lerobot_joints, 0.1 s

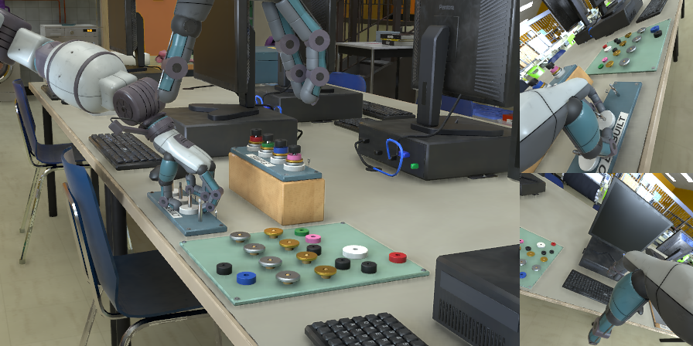R joints 83 90 -39 129 75 -72 41, 585 -420 342, 0 0 -100, 100 0 0, 119, tips 21 -14 152, 30 130 154, 6 130 155. L joints 71 72 -68 120 48 -40 26, 607 278 4, 3 -1 -100, -85 53 -3, 23, tips 25 -28 133, 25 -88 135, 9 -55 79. Torso joints 406. Base. Camera 459 -1159 428, 19 95 -23, 98 -20 1
{"right_j1.pos": 82.7, "right_j2.pos": 90.0, "right_j3.pos": -39.2, "right_j4.pos": 128.8, "right_j5.pos": 75.0, "right_j6.pos": -72.2, "right_j7.pos": 41.2, "right_grip.pos": 100, "right_thumb_x.pos": 21.3, "right_thumb_y.pos": -13.6, "right_thumb_z.pos": 151.9, "right_index_x.pos": 29.9, "right_index_y.pos": 129.6, "right_index_z.pos": 153.6, "right_middle_x.pos": 5.7, "right_middle_y.pos": 130.2, "right_middle_z.pos": 154.5, "left_j1.pos": 71.2, "left_j2.pos": 72.1, "left_j3.pos": -68.2, "left_j4.pos": 120.4, "left_j5.pos": 47.9, "left_j6.pos": -39.7, "left_j7.pos": 26.4, "left_grip.pos": 19, "left_thumb_x.pos": 24.5, "left_thumb_y.pos": -28.4, "left_thumb_z.pos": 133.4, "left_index_x.pos": 25.2, "left_index_y.pos": -87.7, "left_index_z.pos": 135.4, "left_middle_x.pos": 8.9, "left_middle_y.pos": -55.5, "left_middle_z.pos": 79.3, "t1.pos": 405.6, "forward.pos": 0.0, "left.pos": 0.0, "turn_left.pos": 0.0}

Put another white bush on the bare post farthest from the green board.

{"right_j1.pos": 82.7, "right_j2.pos": 90.0, "right_j3.pos": -39.2, "right_j4.pos": 128.8, "right_j5.pos": 75.0, "right_j6.pos": -72.2, "right_j7.pos": 41.2, "right_grip.pos": 100, "right_thumb_x.pos": 21.2, "right_thumb_y.pos": -13.5, "right_thumb_z.pos": 151.9, "right_index_x.pos": 30.0, "right_index_y.pos": 129.5, "right_index_z.pos": 153.6, "right_middle_x.pos": 5.7, "right_middle_y.pos": 130.2, "right_middle_z.pos": 154.5, "left_j1.pos": 71.3, "left_j2.pos": 72.2, "left_j3.pos": -68.1, "left_j4.pos": 120.5, "left_j5.pos": 48.1, "left_j6.pos": -39.8, "left_j7.pos": 26.3, "left_grip.pos": 20, "left_thumb_x.pos": 24.5, "left_thumb_y.pos": -27.3, "left_thumb_z.pos": 133.4, "left_index_x.pos": 25.2, "left_index_y.pos": -88.7, "left_index_z.pos": 134.4, "left_middle_x.pos": 8.9, "left_middle_y.pos": -55.5, "left_middle_z.pos": 79.2, "t1.pos": 405.6, "forward.pos": 0.0, "left.pos": 0.2, "turn_left.pos": 0.0}
